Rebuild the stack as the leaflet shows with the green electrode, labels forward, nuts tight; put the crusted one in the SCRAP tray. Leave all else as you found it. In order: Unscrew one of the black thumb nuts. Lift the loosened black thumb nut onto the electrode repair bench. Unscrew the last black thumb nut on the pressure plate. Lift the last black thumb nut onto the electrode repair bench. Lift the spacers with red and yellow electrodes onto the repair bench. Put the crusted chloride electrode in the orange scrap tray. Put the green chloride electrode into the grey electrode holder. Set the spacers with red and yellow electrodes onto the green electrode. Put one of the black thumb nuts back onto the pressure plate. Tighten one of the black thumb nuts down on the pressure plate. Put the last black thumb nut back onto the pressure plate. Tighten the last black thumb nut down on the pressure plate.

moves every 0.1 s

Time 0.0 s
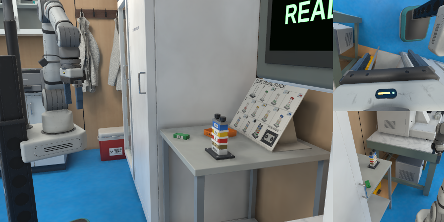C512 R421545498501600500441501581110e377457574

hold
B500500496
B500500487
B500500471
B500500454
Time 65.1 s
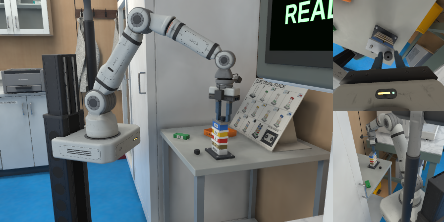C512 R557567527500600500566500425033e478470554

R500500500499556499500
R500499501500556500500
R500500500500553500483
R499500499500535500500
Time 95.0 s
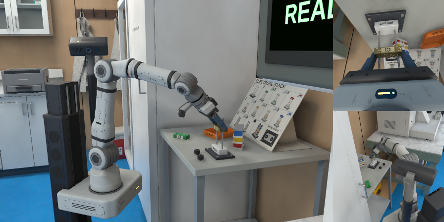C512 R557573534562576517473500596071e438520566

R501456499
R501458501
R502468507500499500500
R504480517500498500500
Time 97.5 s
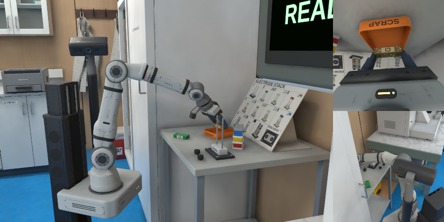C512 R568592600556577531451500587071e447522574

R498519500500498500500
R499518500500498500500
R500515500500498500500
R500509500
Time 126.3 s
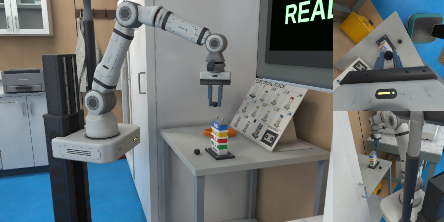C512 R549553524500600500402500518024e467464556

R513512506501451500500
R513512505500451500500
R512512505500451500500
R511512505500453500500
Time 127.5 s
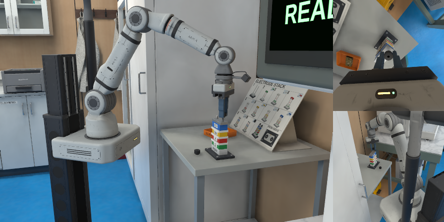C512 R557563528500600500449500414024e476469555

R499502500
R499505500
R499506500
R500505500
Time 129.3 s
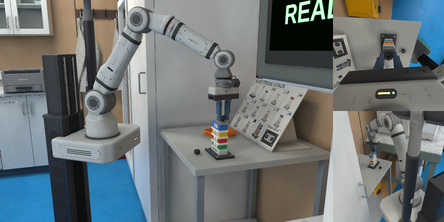C512 R557567528501600500404501471024e477470555

R499502500499557501500
R499502500500557501500
R499502500500557500500
R499502500500557500500
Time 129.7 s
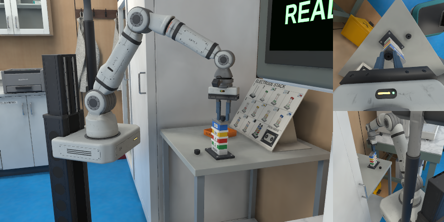C512 R557567528501600500414501551024e477470555

R498502500500557500500
R498502500500558500500
R498502500500558501500
R498502500500557501500
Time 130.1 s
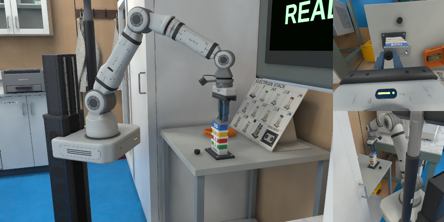C512 R557567527500600500481500598024e477470555

R498502500500557500500
R498502500500557500500
R498502500500557501500
R498502501500557501500
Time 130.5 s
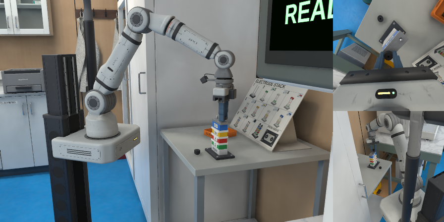C512 R557567527500600500560500580023e477470554

R498502501500557501500
R498502501500557500500
R498502501499557500500
R499502501500557501500
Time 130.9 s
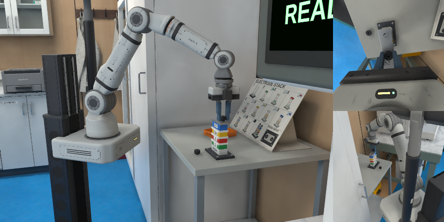C512 R557567527501600500600499510023e477470555

R499502501500557501500
R499502501500557500500
R499502501500557500500
R499502501500558500500
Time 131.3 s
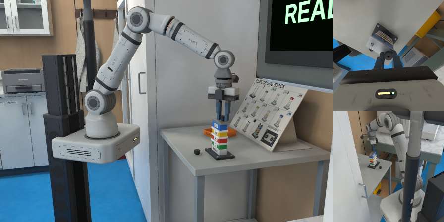C512 R557567527500600500574500433023e477470555

R499502501500557500500
R499502501500557500500
R499502501500554500500
R500502500500535501500
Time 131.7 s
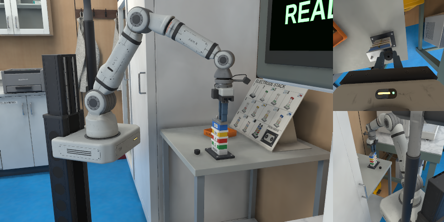C512 R557567527500600500502500400023e477470555

R500502500500515501510
R500502500500504500509
hold
hold
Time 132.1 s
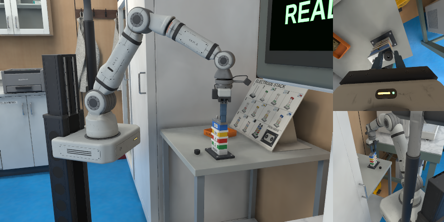C512 R557567527500600500489500401032e477470554

hold
hold
R499499500500477500500
R499499500500454500500
R500500500500444500500
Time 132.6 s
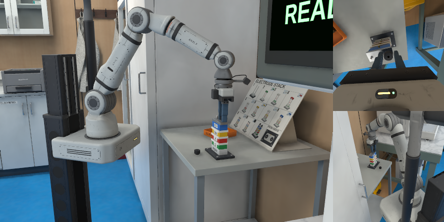C512 R557567527500600500521500402032e477470555

R500500500500444500500
R500500500500444500500
R500500500501444500500
R500500500501443501500
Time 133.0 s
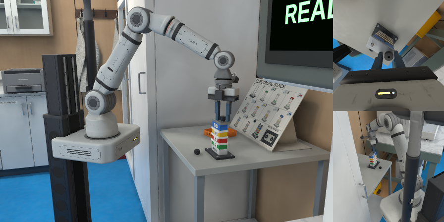C512 R557567527500600500586500450032e477470555

R500500500500443501500
R500500501500444500500
R499499500501444500500
R499499500501444500500
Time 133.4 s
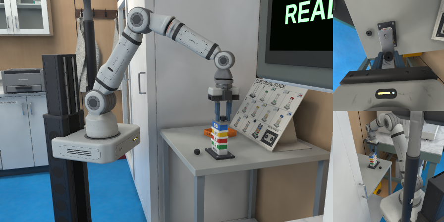C512 R557567528500600500595500530032e477470555

R500500500500443500500
R500500500500443500500
R500500500501444500500
R500500500501444500500
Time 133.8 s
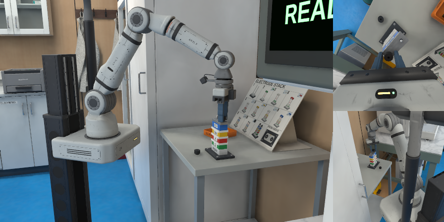C512 R557567527500600500541500591032e477470555

R500500500500444500500
R500500500500443500500
R500500500500443500500
R500500500500444500500
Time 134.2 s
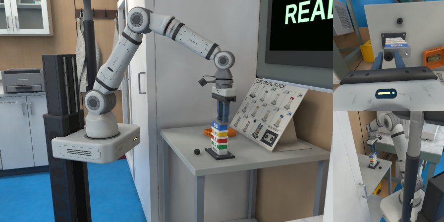C512 R557567527500600500460500592032e477470554

R500499500500444500500
R499499500500444500500
R499500500500444500500
R500500500500443501500
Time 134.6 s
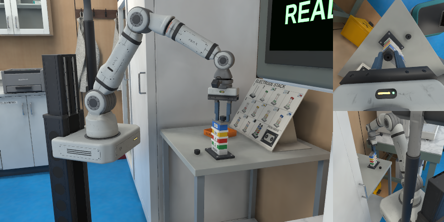C512 R557567527500600500405500533032e477470555

R500500500500443501500
R500500500501444500500
R500499500501444500500
R500499500500444500500
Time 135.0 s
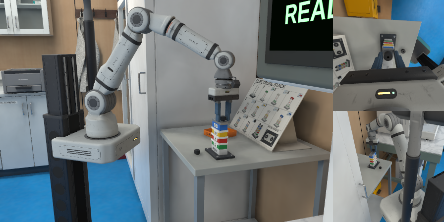C512 R557567527500600500412500452032e477470554

R500500500500447500483
R500500500501465500500
R500500500501486500500
R500500500500497500500
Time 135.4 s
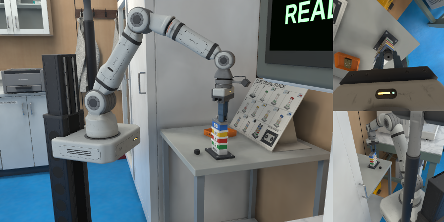C512 R557567528500600500448500414025e478470554

hold
hold
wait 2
R500500500500523500500
R500500500499546500500
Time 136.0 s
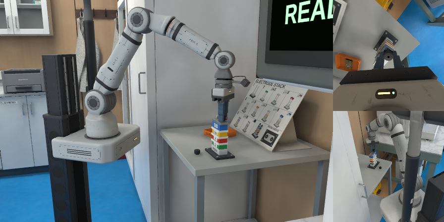C512 R557567528500600500438500421024e478470554

R499500500499556500500
R499500500499556500500
R499500500499556500500
R499500500499557500500
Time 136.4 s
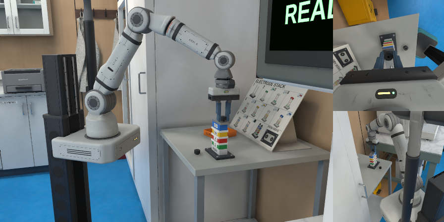C512 R557567528500600500400500492024e477470555

R499500500499557500500
R499500500499556500500
R499500500499556500500
R498500500500557500500
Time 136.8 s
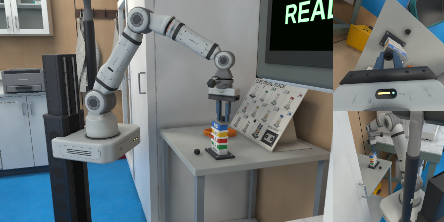C512 R557567528500600500427500568024e477470555

R498500500500557500500
R498500500499556501500
R498500500499556501500
R498500500499556500500
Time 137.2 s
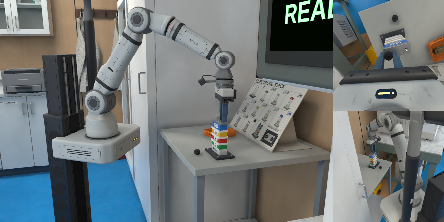C512 R557567527500600500502500600024e478470554

R498500500499557500500
R498500500499557500500
R498500501500556501500
R498500501500556501500
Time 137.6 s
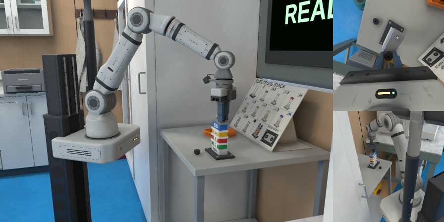C512 R557567527500600500575499566024e477470554

R498500501499556501500
R498500501499557501500
R499500501500557500500
R499500501500556500500
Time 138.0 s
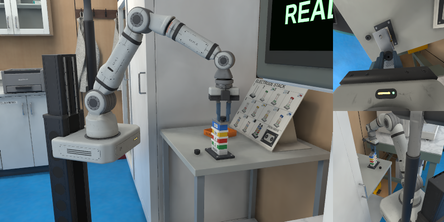C512 R557567527500600500599500488024e477470554

R499500501500556500500
R499500501500557500500
R499500501499557500500
R499500501499556500500
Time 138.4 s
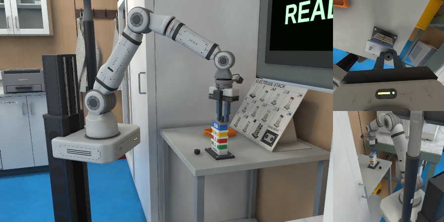C512 R557567527500600500558500418024e477470554

R499500501499556500500
R499500501499553500500
R500500500500535500500
R500500500500514500510
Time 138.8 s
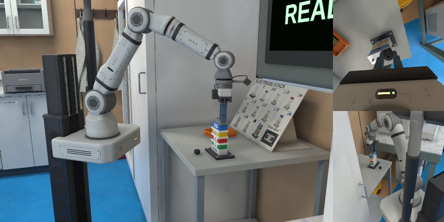C512 R557567527500600500491501400024e477470554

R500500500500503500508
hold
hold
hold
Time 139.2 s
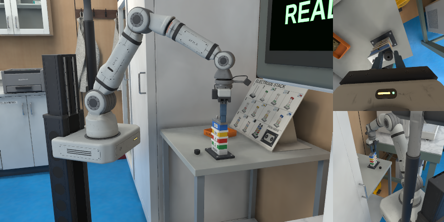C512 R557568527500600501489501401032e477470554

hold
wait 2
R499500500500477500500
R499500500500454500500
R500499500500444500500
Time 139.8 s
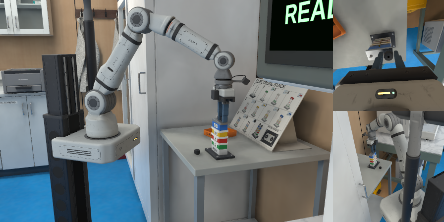C512 R557568527500600500531500405032e477470554

R500499500500444500500
R500500500500444500500
R500500500500444500500
R500500500501443501500
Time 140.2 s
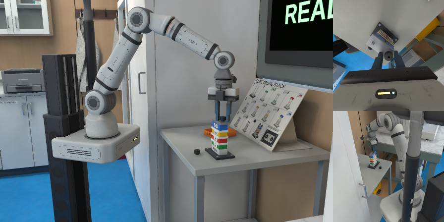C512 R557568527500600500591500459032e477470555

R500500500501443501500
R500500500501444500500
R500500500500444500500
R499499500500444500500
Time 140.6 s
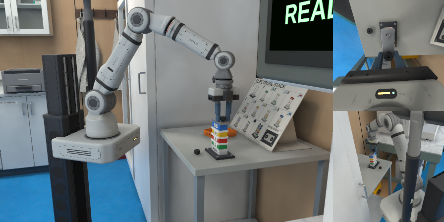C512 R557568527500600500592500540032e478470554

R500500500501443500500
R500500500501443500500
R500500500500444500500
R500499501500444500500
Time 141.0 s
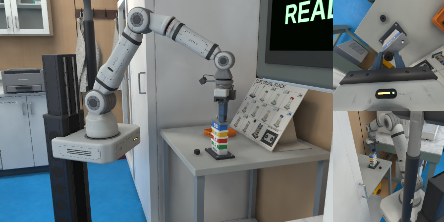C512 R557568527500600500532500595032e477470554

R499499500500444500500
R500500500500443500500
R500500500500443500500
R500500500500444501500
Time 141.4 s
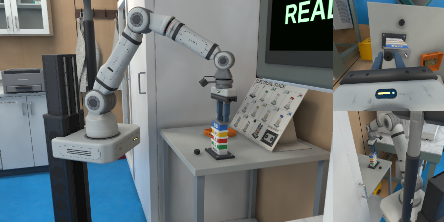C512 R557568528500600500451500587032e477470555

R499500500500444501500
R500500500501444500500
R500500500501443500500
R500500500500443500500
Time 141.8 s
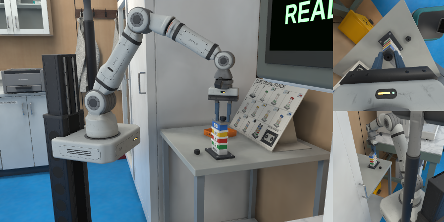C512 R557568527500600500402500522032e478470554

R500500500500444500500
R500499500501444500500
R499499500501444500500
R500500500500444500500
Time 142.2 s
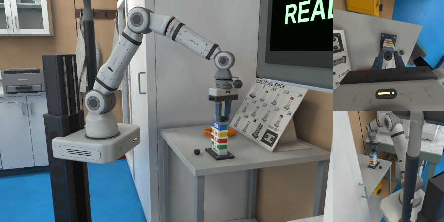C512 R557568527500600500418500443032e478470554

R500500500500447500483
R500500500500465500500
R500500500500486500500
R499500500500497500500
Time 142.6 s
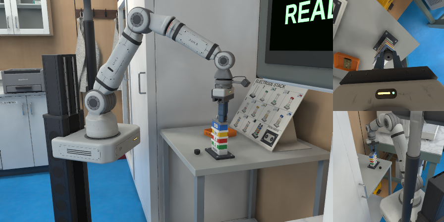C512 R557568527500600500449500414023e478470555

hold
R499500500500500500491
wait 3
R500500500500523500500
R499500500500547500500
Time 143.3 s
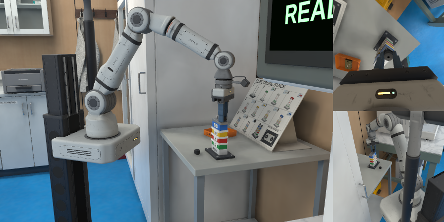C512 R557568528500600500439500421023e478470555

R499500500500556500500
R499500500499556500500
R499500500499556500500
R499500500499557500500
